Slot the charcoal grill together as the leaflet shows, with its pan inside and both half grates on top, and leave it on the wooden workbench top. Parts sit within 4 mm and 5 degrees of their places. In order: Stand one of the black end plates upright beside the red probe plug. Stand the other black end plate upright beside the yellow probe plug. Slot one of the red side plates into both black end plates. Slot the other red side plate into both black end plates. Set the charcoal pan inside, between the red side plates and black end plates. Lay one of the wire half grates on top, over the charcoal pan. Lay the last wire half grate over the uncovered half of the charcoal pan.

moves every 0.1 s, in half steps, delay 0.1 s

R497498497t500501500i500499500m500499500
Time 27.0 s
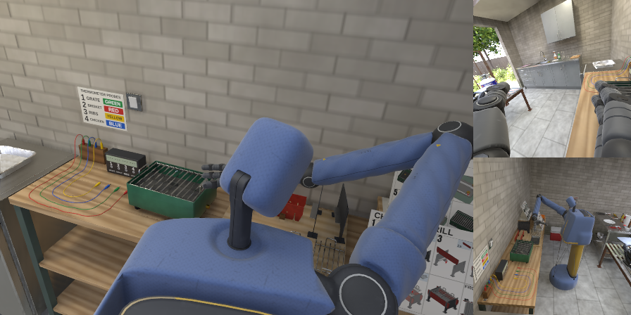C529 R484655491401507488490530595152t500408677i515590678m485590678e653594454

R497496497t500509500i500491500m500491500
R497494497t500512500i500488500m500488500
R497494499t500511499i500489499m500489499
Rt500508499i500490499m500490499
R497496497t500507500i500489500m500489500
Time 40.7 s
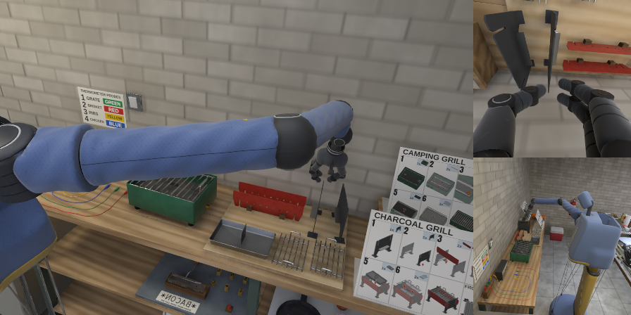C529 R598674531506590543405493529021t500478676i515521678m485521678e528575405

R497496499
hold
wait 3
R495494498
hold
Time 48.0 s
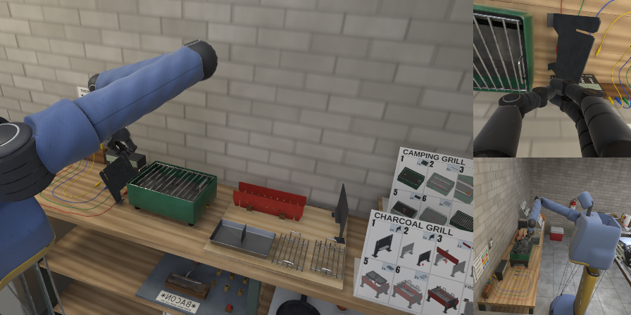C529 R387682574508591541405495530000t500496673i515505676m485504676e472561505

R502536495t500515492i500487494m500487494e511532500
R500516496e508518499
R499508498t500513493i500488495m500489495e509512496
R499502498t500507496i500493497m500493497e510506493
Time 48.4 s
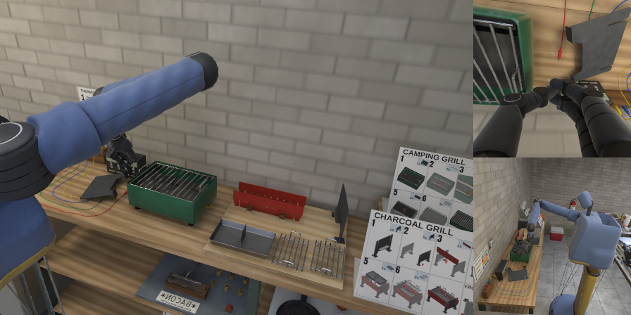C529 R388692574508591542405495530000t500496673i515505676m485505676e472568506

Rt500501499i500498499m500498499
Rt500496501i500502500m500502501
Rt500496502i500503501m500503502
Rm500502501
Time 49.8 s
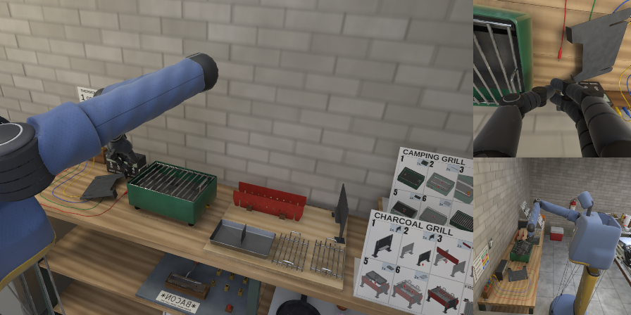C529 R387693574508591542404495529000t500493675i515506677m485506677e472568506

B500500546
R494500501500500500500t500506498i500495498m500495498 B500500557
Rt500514493i500489495m500489495 B500500562
Rt500519490i500484493m500484493 B500500561
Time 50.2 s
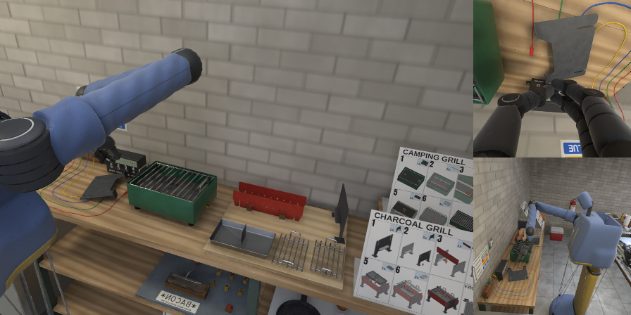C529 R361694581501591542401494515000t500493674i515506677m485506677e458569524

Rt500513493i500489495m500489495 B500500554
Rt500507497i500494498m500495498 B500500542
Rt500501500i500499500m500499500 B500500525
Rt500496501i500503501m500503501
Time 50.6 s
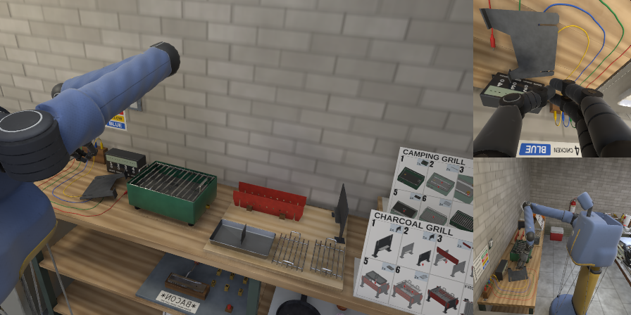C529 R335693584495591542400495500000t500495674i515505677m485505677e438568543

Rt500497501
hold
hold
Rt500506497i500495498m500495498
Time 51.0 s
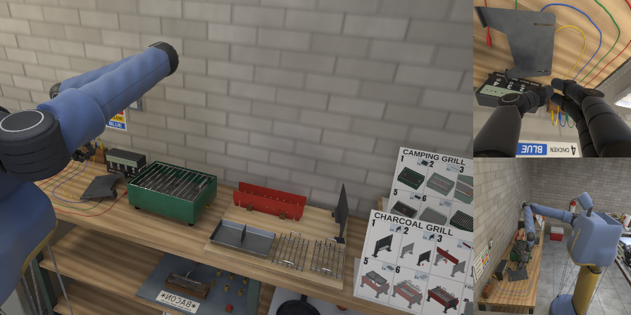C529 R334693584495591542400494499000t500492675i515507677m485507677e436569545

Rt500515493i500488495m500488495
Rt500519490i500485493m500485493
Rt500513494i500490495m500490495
Rt500506497i500495498m500495498
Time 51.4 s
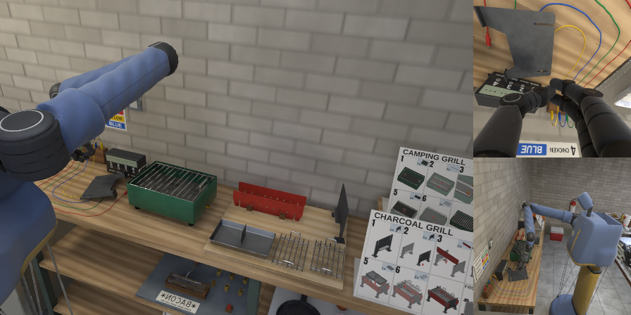C529 R334693584495591542400494499000t500495674i515505676m485505676e435569545

Rt500500499i500499500m500499500
R499504498497500499500t500495501i500504501m500504501
R504514498492500497500t500475505i500525504m500525504
R511526500486502493500t500449505i500545505m500545505
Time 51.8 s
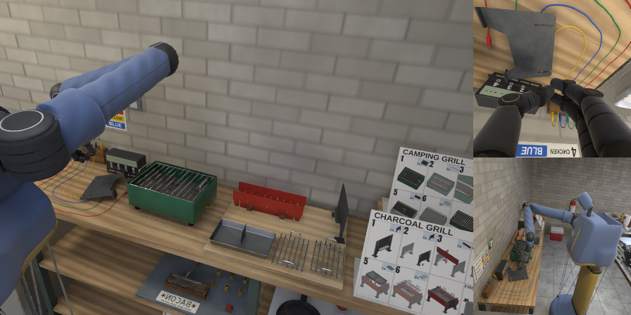C529 R335694584495591540400495500000t500492674i515507677m485507677e436569545

R515536500478502490500t500447502i500549502m500549502
R517542499472502486500
R518544501468504486500t500480497i500525496m500525496
R518546501467504484500t500491498i500514497m500514497e459522516
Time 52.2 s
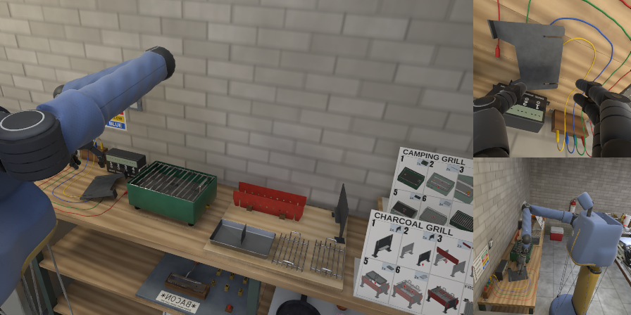C529 R339703584503597524400503501097t500437678i515557681m485557681e432573547

R517546499469502485500e448514516
R514538498475502489500t500499500i500502499m500502499e449504514
R510526498483502492500e465498509
R508514499491500495500e478498505
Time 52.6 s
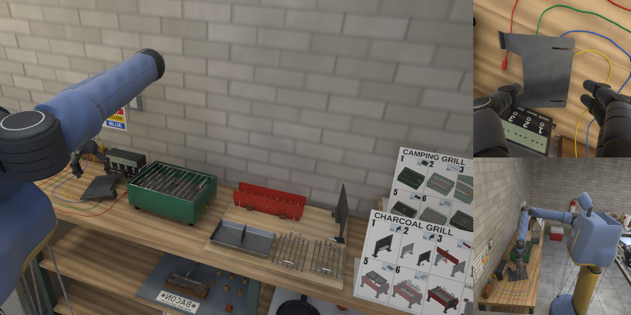C529 R343713583512599503401512502114t500431677i515567678m485567678e422576550

R504508498497500497500e488502503
hold
R499498498
hold
hold
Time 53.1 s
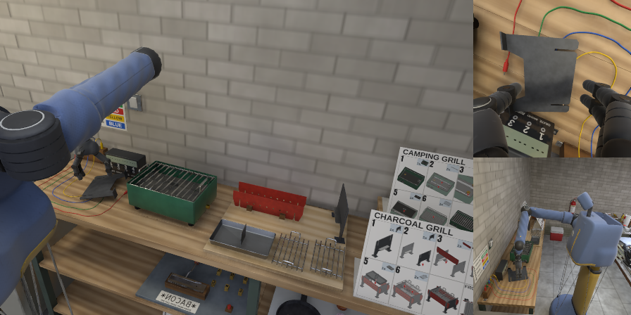C529 R344715583514599500401514501113t500431677i515567678m485567678e419575551

R497510499
R497522497
R497532497499500498500
R495534498
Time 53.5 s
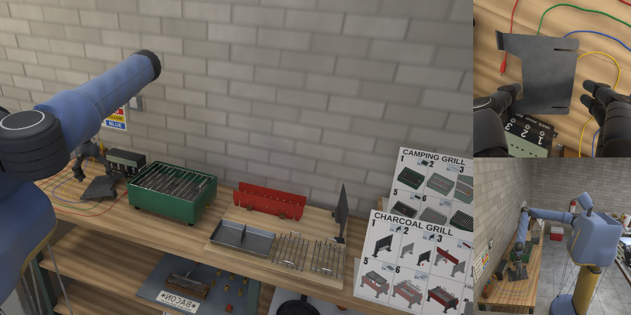C529 R344718583514599500401514501113t500431677i515567678m485567678e419577551

R494528496
R497518497
R499512498
R499512498
